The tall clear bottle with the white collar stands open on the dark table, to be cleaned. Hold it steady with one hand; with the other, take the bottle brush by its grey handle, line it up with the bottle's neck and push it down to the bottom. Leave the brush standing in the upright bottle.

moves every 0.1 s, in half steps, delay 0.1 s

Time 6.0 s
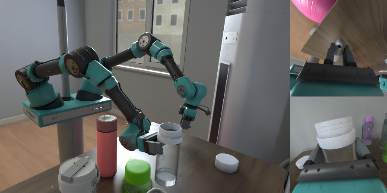C516 R527585407570472434432500427082 L554601491485599503492502400023

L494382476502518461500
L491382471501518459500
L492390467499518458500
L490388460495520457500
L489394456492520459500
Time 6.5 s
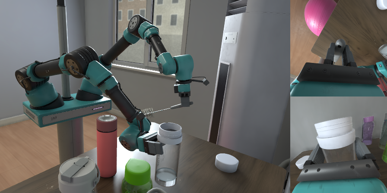C516 R527585407570472434432500427082 L552569483525597501477507403023

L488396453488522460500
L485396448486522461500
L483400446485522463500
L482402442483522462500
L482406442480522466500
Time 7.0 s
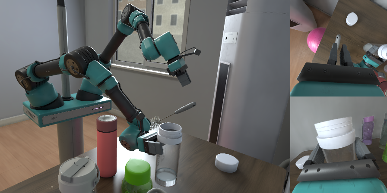C516 R527585407570472434432500427082 L548541469557580481460507409012

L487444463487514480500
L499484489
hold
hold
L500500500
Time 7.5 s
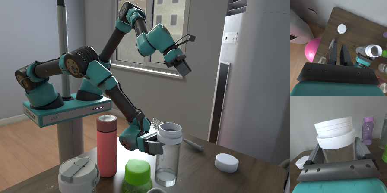C516 R527585407570472434432500427082 L546534464562573473455505411012

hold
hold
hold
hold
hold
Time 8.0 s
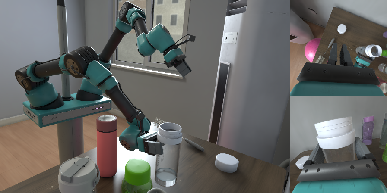C516 R527585407570472434432500427082 L546534464562574473455505411012

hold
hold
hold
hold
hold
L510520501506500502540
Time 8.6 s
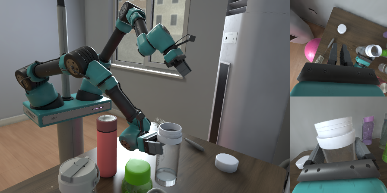C516 R527585407570472434432500427082 L546534464562574473455505411012

L520544501514498504540
L532572502523498508540
L542592505532498513532
L548610505538500520500
L547612504540504527500
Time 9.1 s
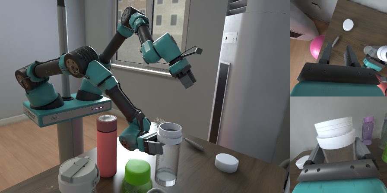C516 R526585407570473434432500427082 L554551465556582489455519413047

L546616506536508534500
L542616505531512539500
L534608503520516541500
L529604501513518543500
L524592502504518540500
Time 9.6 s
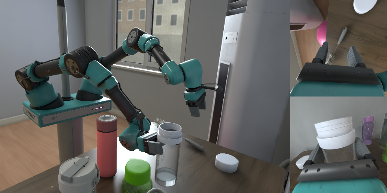C516 R527585407570473434432500427082 L565582466524597510438523425056

L518592501496520538500
L515580500494518531500
L508564500494514521500
L504548501497508512500
L502522501
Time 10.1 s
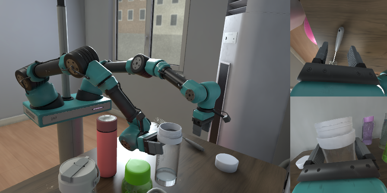C516 R526585407570473434432500427082 L569603466497600506423501436056

hold
L500498500
hold
hold
L498510501
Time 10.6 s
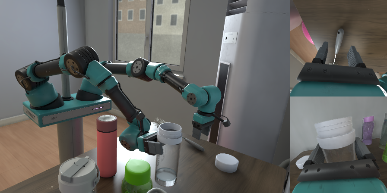C516 R527585407570473434432500427082 L569605466496600506423500437056

L496522501
L495540503
L493556502500500500488
L493558502
L496548501
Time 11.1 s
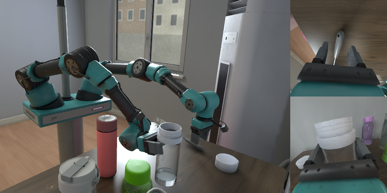C516 R527585407570473434432500427082 L568615466496600506423501437052

L499534502
L499522502
hold
L500502500
L500500500
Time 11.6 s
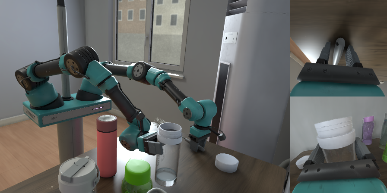C516 R527585407570473434432500427082 L567622467496600506423501437044

hold
L500500500500500500464
hold
hold
hold
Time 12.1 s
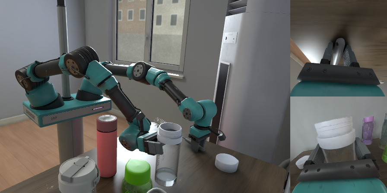C516 R527585407570473434432500427082 L567622466496600506423501437024

hold
hold
L500496500
L500476500
L500450500498502499500
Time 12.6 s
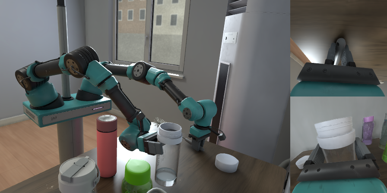C516 R527585407570473434432500427082 L567620466496600506423501437020

L496424499494506500500
L493404496487508501500
L489390489481510503500
L485388486476514506500
L484388481472516505500
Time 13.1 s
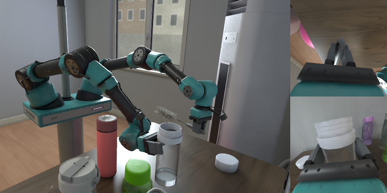C516 R527585407570472434432500427082 L565594465495599491417491444020

L483392479470516504500
L480390474466516503500
L479394472464516503500
L479396470463518500500
L480400468463518499500
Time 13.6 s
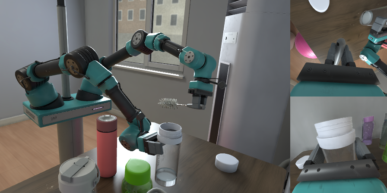C516 R527585407570472434432500427082 L559564457489591461410474464020

L478404467461516498500
L476404465459514497500
L474408464462514496500
L473410462462514494500
L475412462461512492500
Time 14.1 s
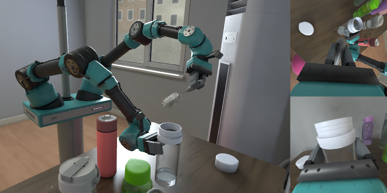C516 R527585407570472434432500427082 L552538448485572432406469488020

L473414460461512492500
L472414457461510492500
L470418457461508490500
L471414455459508489500
L467416452459506489500
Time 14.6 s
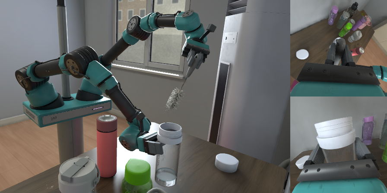C516 R527585407570472434432500427082 L544515436483544412403478508020

L464424447461504490500
L463424445460504487500
L461428438460502487500
L456434432462500488500
L450450425465498491500
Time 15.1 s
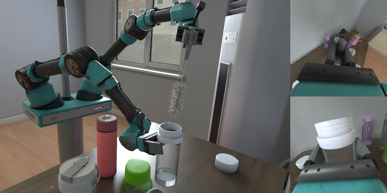C516 R526585407570472434432500427082 L533494419484510402401494515020

L454472426473500493500
L461494438485502496500
L474510456494502498500
L487508478
L497504495
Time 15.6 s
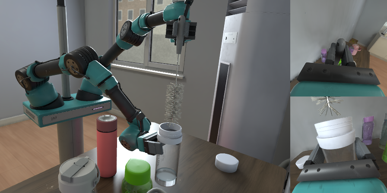C516 R527585407570473434432500427082 L525492405484498401401500516020

hold
hold
L499508504
L497518505
L498526506
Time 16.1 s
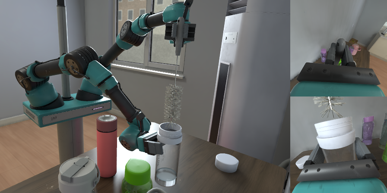C516 R527585407570473434432500427082 L524494406484498401401499516020

L499532502
L500538500
L498544499
L498544501
L499548502
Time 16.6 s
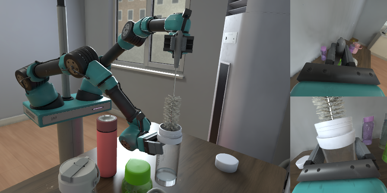C516 R527585407570473434432500427082 L524504406484498401401499516020

L500556500
L500568500
L500576500
L500584500
L500590500501502498500
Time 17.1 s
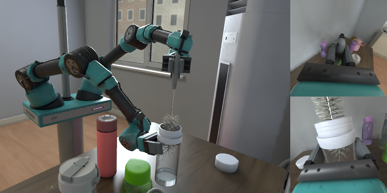C516 R527585407570473434432500427082 L524524406484498401401499516020

L499588502
L499584502
L499572502
L500558500
L500542500
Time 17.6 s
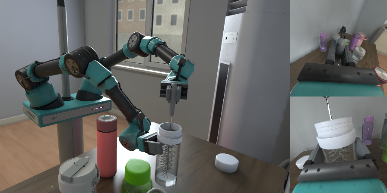C516 R527585407570473434432500427082 L524544406483498401401500517020

L500530500
L500524500
L500512500
hold
hold
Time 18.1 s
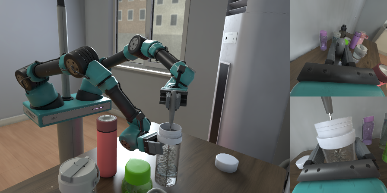C516 R527585407570473434432500427082 L524548406483497401401500517020

R500500500500500500512 L498506499500500500528
L498502499
L500500500
L501494502500500500540
R494500507 L501494511500500500540
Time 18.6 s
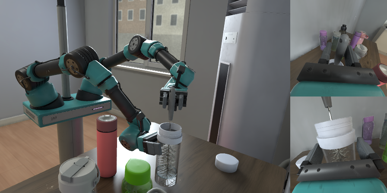C516 R526585407570473434432500427094 L524548406483497401401500517048

R486498515 L503490519500500500540
R475494522 L506482533500500500537
R465490530 L507476545
R459484537 L510466554
R456480540 L512460557
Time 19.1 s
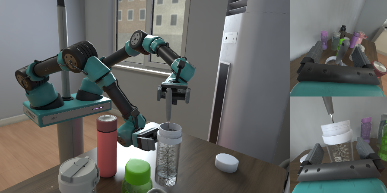C516 R519583414570473434432500427094 L526543416484497401401500516093

R459480537 L508458550
R467480531 L506462541
R475482522 L506468531
R486488515 L503480519
R492494506 L501490511
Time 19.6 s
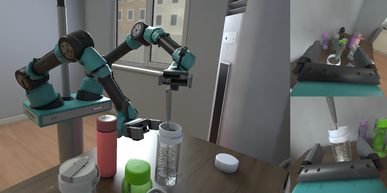C516 R511578422570473434432500427094 L527533427483497401401500517094

R498498501
hold
hold
hold
hold
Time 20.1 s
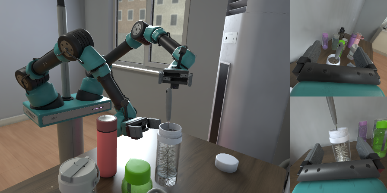C516 R510578422570473434432500427094 L528533427483497401401500517094

hold
hold
hold
hold
hold
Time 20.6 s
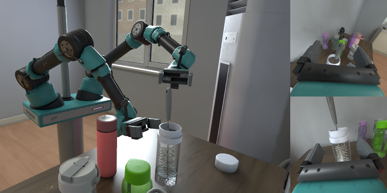C516 R510578422570473434432500427094 L528533427483497401401500517094

hold
hold
hold
hold
hold
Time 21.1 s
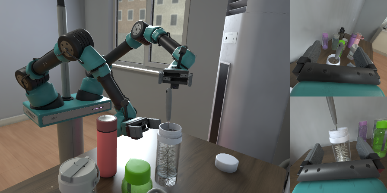C516 R510578422570473434432500427094 L528533427483497401401500517094

done
